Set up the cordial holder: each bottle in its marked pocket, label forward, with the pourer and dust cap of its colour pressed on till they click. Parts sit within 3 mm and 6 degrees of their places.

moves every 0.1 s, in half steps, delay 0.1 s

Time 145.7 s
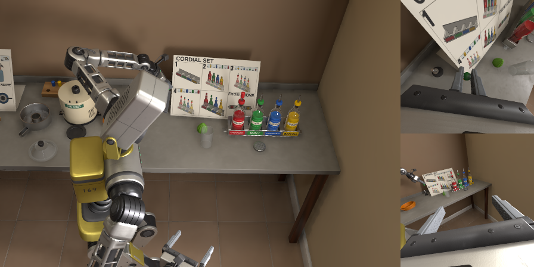C548 R521825424548516586587493452110e439859392 L489855640554581525542500409017e396790600

hold
L519492495
L544484488
L571474480
L589464474500502500500
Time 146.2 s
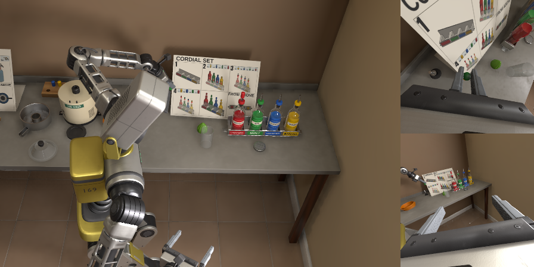C548 R521825424548516586587493452110e439859392 L494854639554581525542500409017e399790602

L603460470
L611458469
L612456468500502500500
L612456468
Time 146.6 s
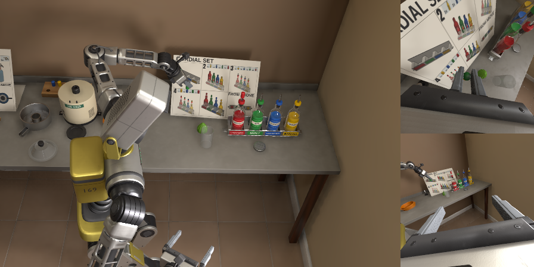C548 R521825424548516586587493452110e439859392 L516845632554581524541500409017e414796613

L612456468502502499500
L612456468
L612456468e631536504
L612456468500502500500
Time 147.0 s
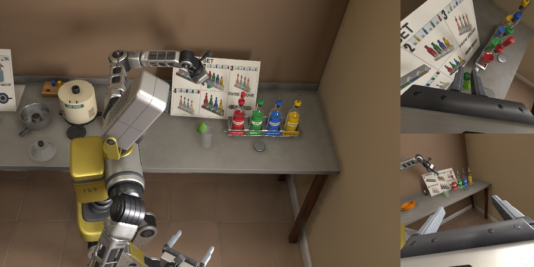C548 R521825424548516586587493452110e439859392 L540836626554581524540500408017e440807619

L612454468
L611456466502502499500
L612458468502502499500
L611464469
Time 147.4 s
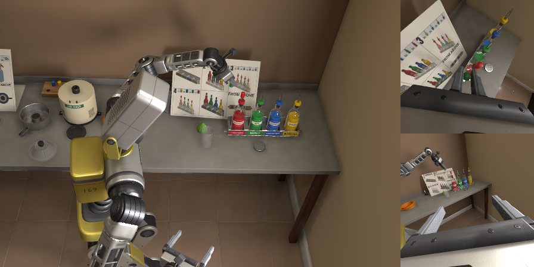C548 R521825424548516586587493452110e439859392 L564826619554581523539500408017e469810615

L603490475500502497500
L589518484
L560536496
L532536502
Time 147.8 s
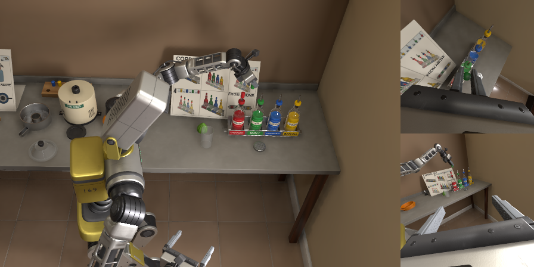C548 R521825424548516586587493452110e439859392 L586823613554581522538500407017e490807603

L511524504
hold
hold
hold
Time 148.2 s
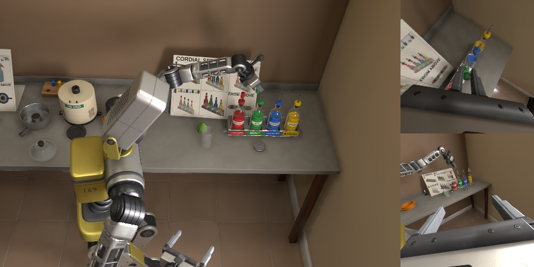C548 R521825424548516586587493452110e439859392 L590828613555581522538500407017e492808601

L519504508
L537510514
L536518513
L523524510
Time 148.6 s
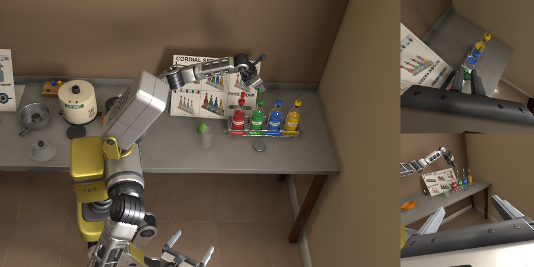C548 R521825424548516586587493452110e439859392 L594829615555581522538500407017e496807598

L512526506500500500500
L504530502
L502530499
L500528500
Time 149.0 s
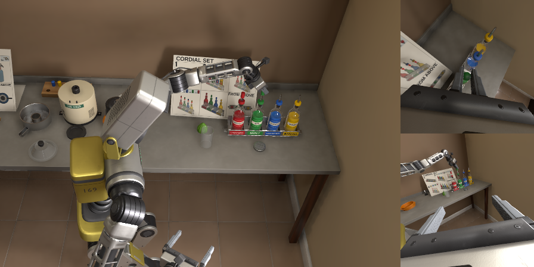C548 R521825424548516586587493452110e439859392 L598835616555581522538500407017e498808595

L500526500
L499524498
L498524501
hold
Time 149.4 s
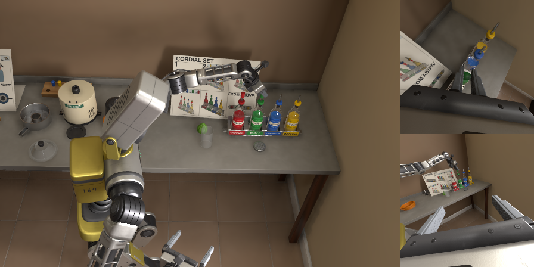C548 R521825423548516586587493452110e439859392 L597839616556580522538500407017e497811596

hold
L500512500
L500504500498500504515
L500502500500500503505
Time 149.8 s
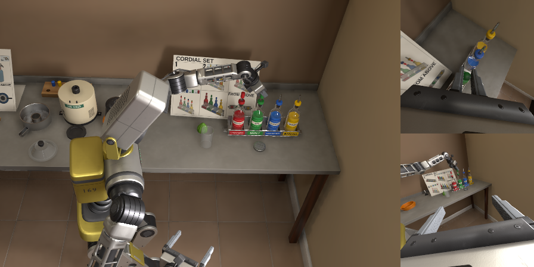C548 R521825423548516586587493452110e439859392 L597839616555580522538500407022e497811596

L500496500500500500497
hold
hold
hold
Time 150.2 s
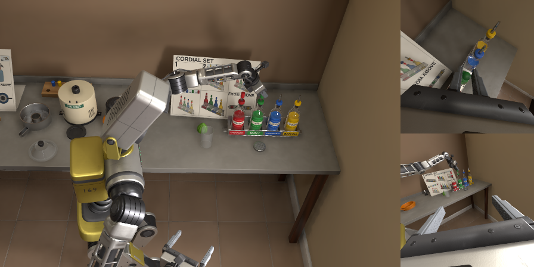C548 R521825424548516586587493452110e439859392 L597839616555581522538500407022e497811596

hold
hold
L497496500
L486482496
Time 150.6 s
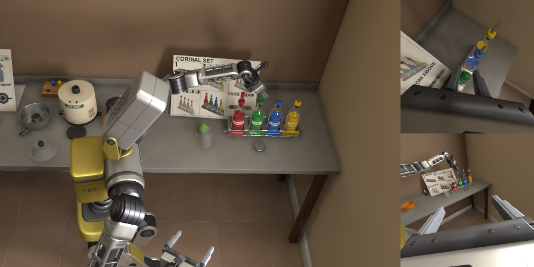C548 R521825424548516586588493452110e439859392 L597839616555581522538500407029e497811596

L472464494
L452452504500498500500
L435454523500494500500
L420478557500488500500
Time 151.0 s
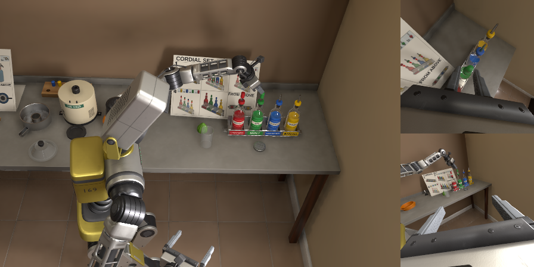C548 R521825424548516586588493452110e439859392 L590831616554581523539500408029e492809601

L413506584498482501500
L404524588498478501500
L397526579500478500500
L388526565500476500500
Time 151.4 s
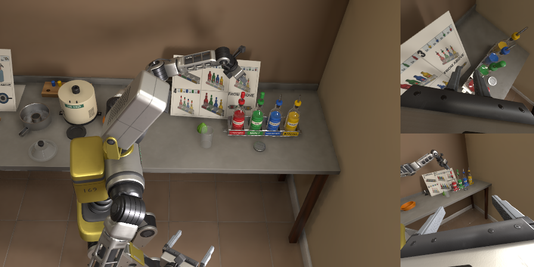C548 R521825424548516586588493452110e439859392 L570832633551581530551500414029e476811611

L384528556498474501500
L379530544498474501500
L376528534500474500500
L372526519501476502500
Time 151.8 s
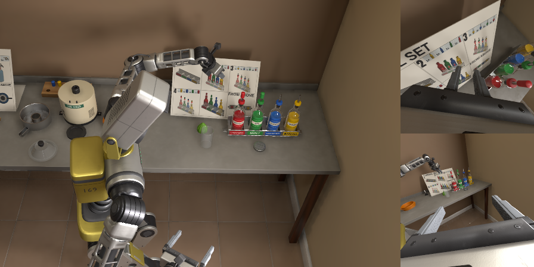C548 R521825424548516586588493452110e439859392 L544838644544581539567500425029e453811618

L373526506498478501500
L380526490498480501500
L393522480498482501500
L421516481498488501500e433472479
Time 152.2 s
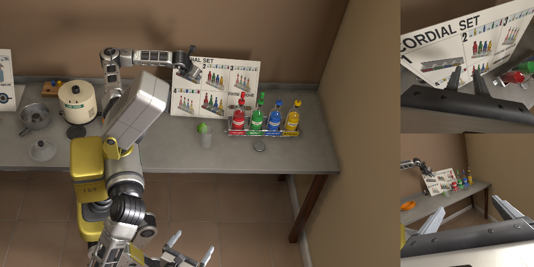C548 R521825424548516586588493452110e439859392 L517844644537581546578500437029e427801617

L449512487e456486483
L475506494
hold
hold
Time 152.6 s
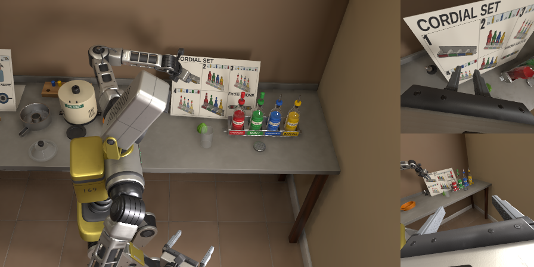C548 R521825424548516586587493452110e439859392 L507845642535581547580500440029e416797613

hold
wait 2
L503500500
hold
hold
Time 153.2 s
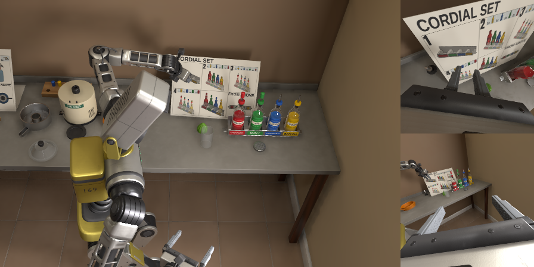C548 R521825424548516586587493452110e439859392 L508845642535581547580500440029e416797614

hold
B496500502
B485500510
B470500520
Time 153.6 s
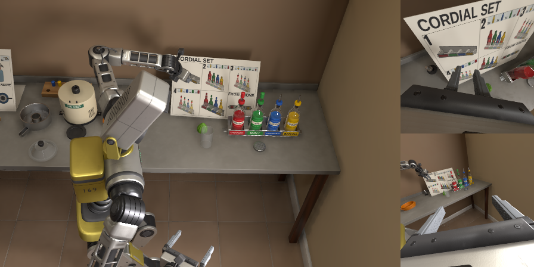C548 R521825424548516586588493453110e438859392 L506846642535581547580500441029e416797613

L493498501 B456499529
L496498501500498500500 B447498535
L497498500 B444498537
R500500500 B447498535
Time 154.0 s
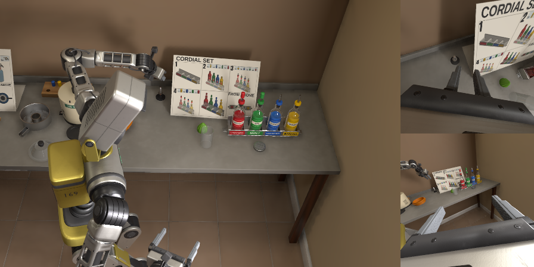C548 R507825426540516590592493461110e429859388 L472845643530581550586500449029e389797607

B455499530
B467499522
B482500512
L506502501
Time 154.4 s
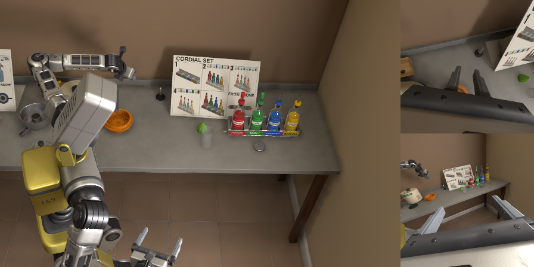C548 R495825427533516593594492468110e419859382 L443845640526581553590500456029e359797597

hold
hold
R499500498
hold
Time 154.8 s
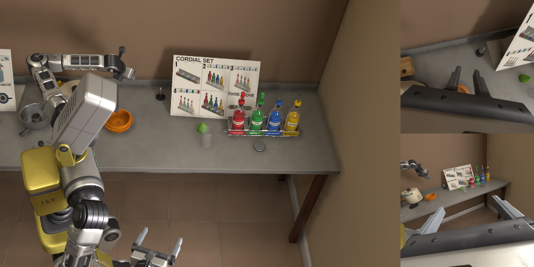C548 R494825428532516593595493468110e419859382 L442845640526581553590500456029e358797596

hold
L478502505500498500500
L453504509500496500500
L426506515500492500500
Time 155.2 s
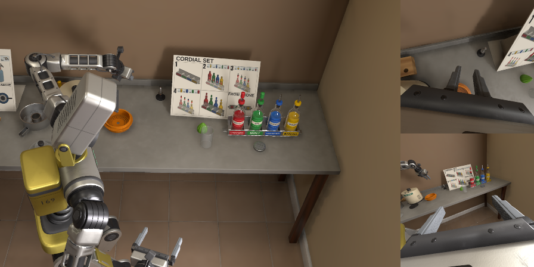C548 R494825428532516593595493469110e419859382 L439846641525581553590500457029e356796595

L404510520500488500500
L388508522500484500500
L379506524500484500500
L377504525500482500500e449482436
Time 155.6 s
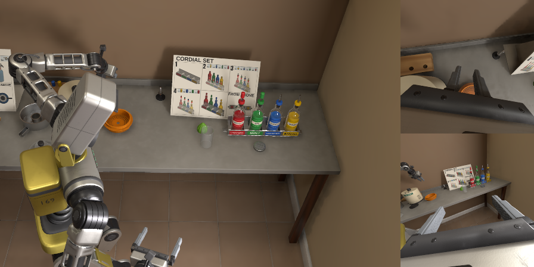C548 R494825428532516593595493469110e419859382 L417847645520581555594500466029e345789585

L379504527500482500500
L380502526500480500500
L377502525500480500500
L377508525500480500500
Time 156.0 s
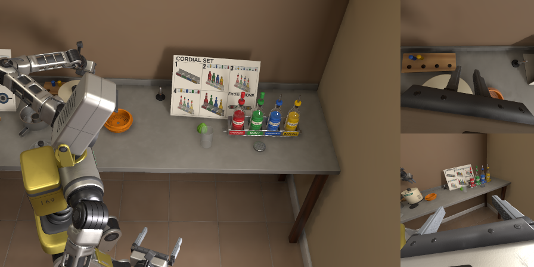C548 R494825428532516593595493469110e419859382 L391848651512581558598500480029e335785571

L379518524500480500500e480504465
L383530523500482500500e483514475
L388542522500482500500e486516483
L395558522501482502500e492524496
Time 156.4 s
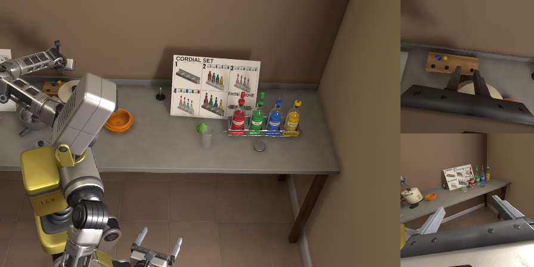C548 R494825428532516593595493469110e419859382 L365853656504581559600499494029e331786563

L401568519501484502500e495532507
L414570520500486500500e498534514
L429566520500488500500e502534519
L454554519500492503500e505530519
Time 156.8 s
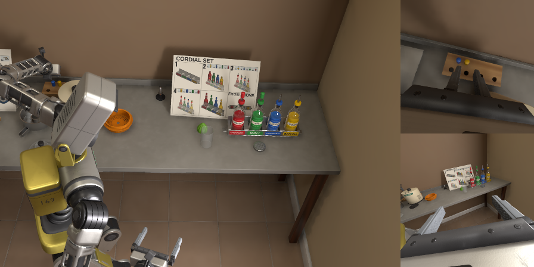C548 R494825428532516593595493469110e419859382 L344868660497581559600499505029e329792564

L474536515
L489516509500498500500
L497504502
L500500500
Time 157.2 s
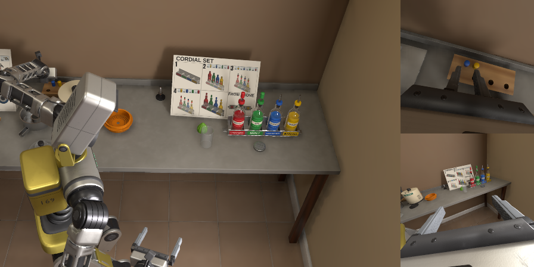C548 R494825428532516593595493469110e419859382 L339874663495581559600500508029e330797567

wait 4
L503500500
hold
hold
hold
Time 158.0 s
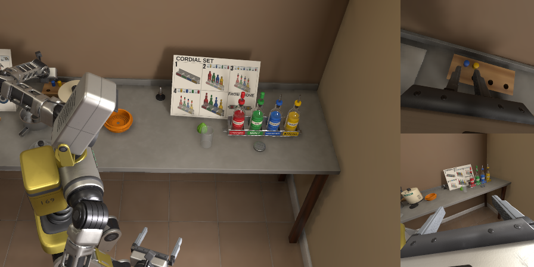C548 R494825428532516593595493469110e419859382 L339874663495581559600500508029e330797567

L498518514
L495538527
L497550535
L497552535
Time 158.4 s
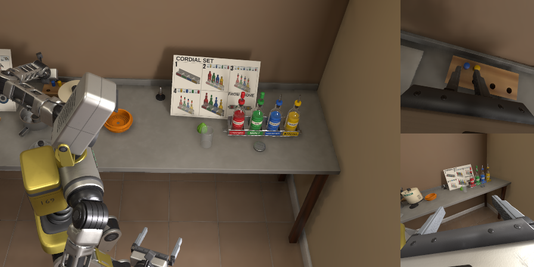C548 R494825428532516593595493469110e419859382 L339880667495581558600500508029e332800570

L498546532
L497538528
L497526515
L500516510
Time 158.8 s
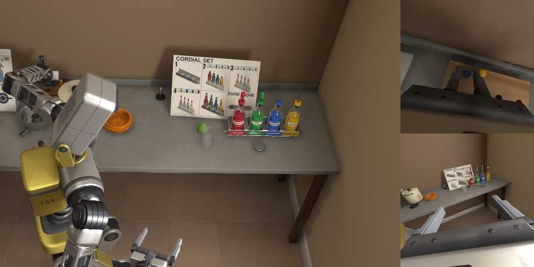C548 R494825427532516593595493469110e419859382 L338889673495581558600500508029e337808578

hold
L500498500
hold
L500500500500500500471
hold
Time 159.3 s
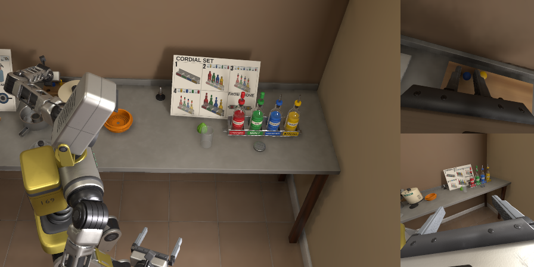C548 R494825428532516593595493469110e419859382 L338890674495581559600500508029e338809579

hold
hold
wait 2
L502478499
L506454498
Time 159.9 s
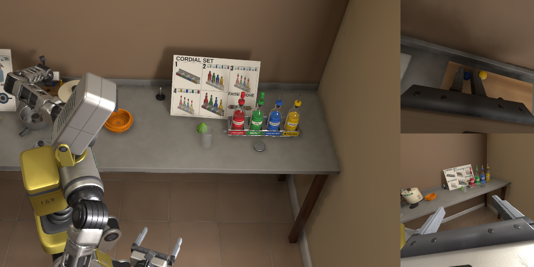C548 R494825428532516593595493469110e419859382 L338890674495581559600500508017e338809579

L524430491500506500500e484464477
L546416484500512500500e479460470
L564408481500518500500e482458471
L575406476500522500500e485460471
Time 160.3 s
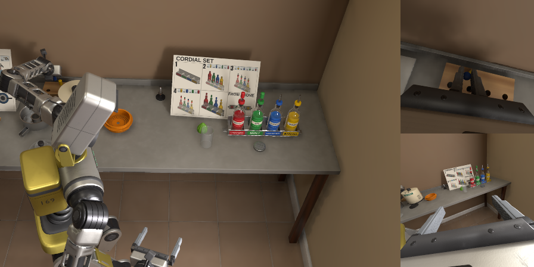C548 R494825428532516593595493469110e419859382 L344876672498581559600500504017e335801575

L586412473500524500500
L595422471500526500500
L602438468499528498500
L610450465499528498500
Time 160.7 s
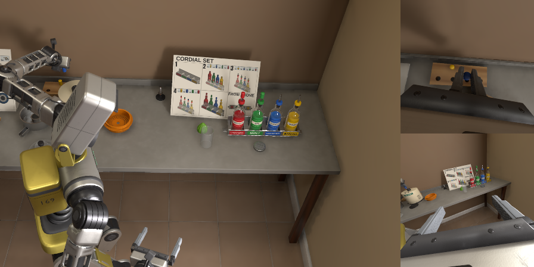C548 R494825428532516593595493468110e419859382 L362856666507581559599501487017e332793569

L617466464499528498500e506492508
L620480462500528500500e511500517
L622490460500528500500e514504524
L622496460500526500500
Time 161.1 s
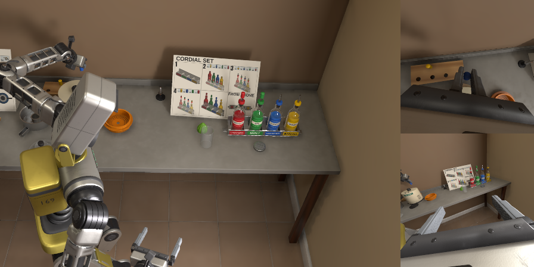C548 R494825428532516593595493468110e419859382 L386848658520581556594500466017e334790571

L622498460499526498500
L620500459499526498500
L620496459500526500500
L619494460500524500500
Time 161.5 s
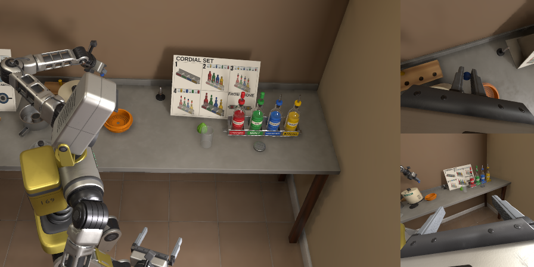C548 R494825428532516593595493469110e418859382 L413848650530581550586500448017e339791579

L611494463500520500500
L598492469500516500500
L573494476499510498500
L548496483500506497500
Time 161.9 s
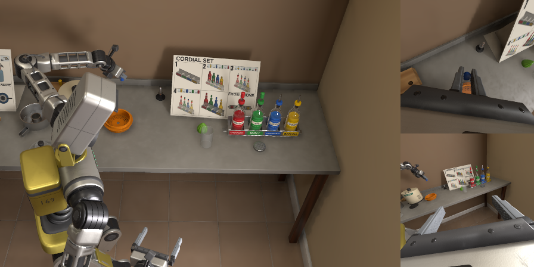C548 R494825428532516593595493469110e418859382 L437846642537581545577501436017e350794590

L522498493
L506498498500500500500
hold
L500500500
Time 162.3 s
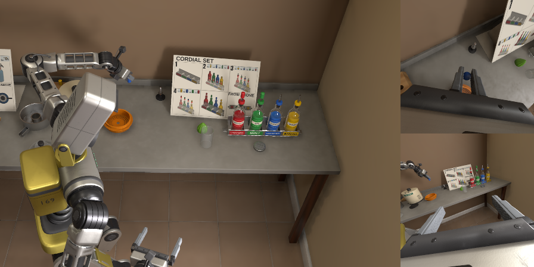C548 R494825428532516593595493469110e418859382 L443846640539581544575500434017e353796593

B501500499
B501500489
B500500472
L502500499 B500500455
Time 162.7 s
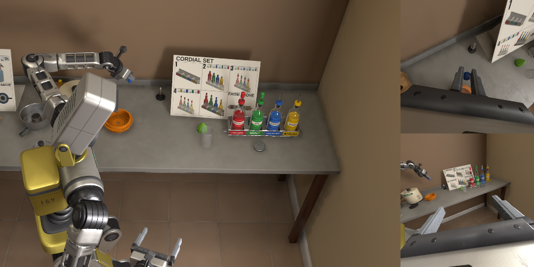C548 R494825427533516593594493467110e418859382 L445846639539581544574500433017e355796594

R499500498 B500500445
L504500499 B500500445
B500500455
L498500501 B500500472
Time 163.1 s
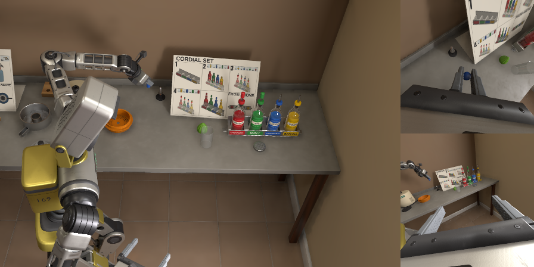C548 R485825414547516587588493454110e403859381 L470846631545581537564500423017e373796600

B502500490
R501500502 L496500501 B509500501
B522500504
B535500503
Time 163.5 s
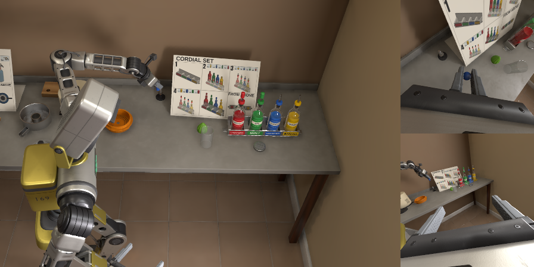C548 R483825410551516584586492449110e400859382 L478845628547581535560500420017e381796602

B547500503
B555500504
B560500504
B563500504
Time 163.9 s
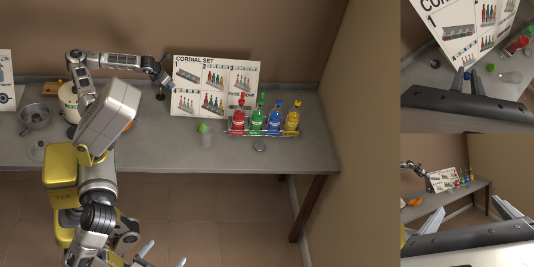C548 R503825414550516585586493450110e420859385 L495845632547581536561500420017e398796605

B563501505
B559501505
B553500504
B545500503
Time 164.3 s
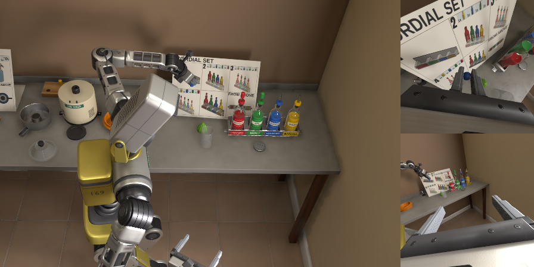C548 R531825421549516586587493452110e448859390 L520846639546581536562500421017e423796610

B535500502
B522500502
B509500501
hold
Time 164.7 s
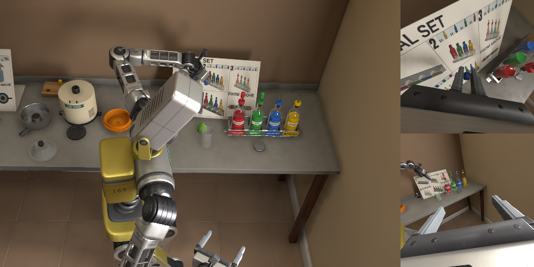C548 R547825425548516586588493452110e464859393 L534846642546581537562500422017e437796612

hold
hold
hold
hold
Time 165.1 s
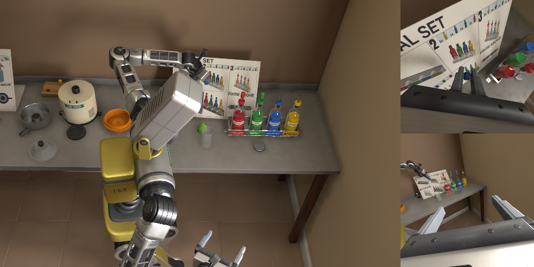C548 R547825425548516586588493452110e464859393 L534846642546581537562500422017e437796612

hold
L521492491500502500500
L545484483500504500500
L572474472500506500500
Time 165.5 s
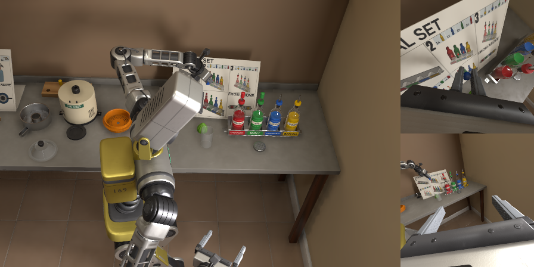C548 R547825425548516586588493452110e464859393 L537844641547581536561500421017e439796613

L593466463500508500500
L606460457500510500500
L612458455500512500500
L613456457502512499500
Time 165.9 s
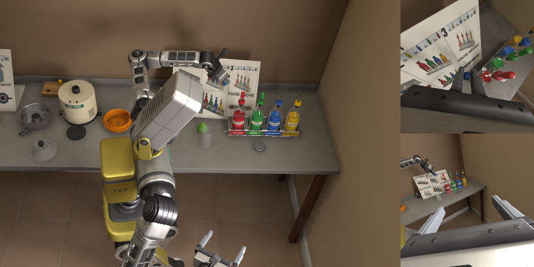C548 R547825425548516586588493452110e464859393 L558837633549581532556500417017e457803619

L614456454502512499500
L614458454502514499500e624510484
L614458454500514500500
L614456454502512499500
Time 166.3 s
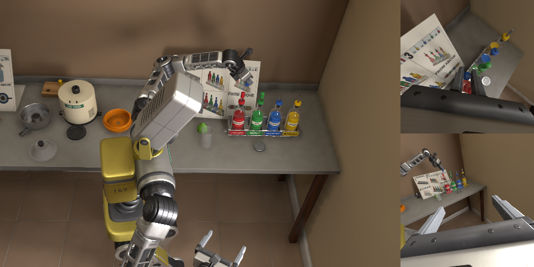C548 R547825425548516586588493452110e464859393 L582827623551581528548500412017e484810618

L612462455502512499500
L604490464502510499500
L590518475502508499500
L560536489500506497500
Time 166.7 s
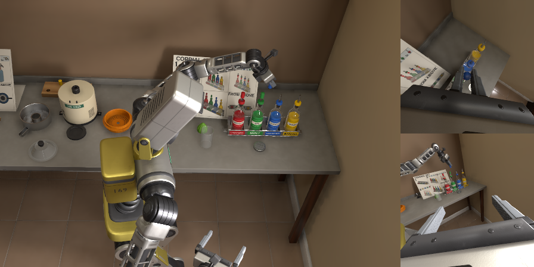C548 R547825425548516586588493452110e464859393 L606823614553581524540500408017e509807608

L530538499
L511526504
hold
hold
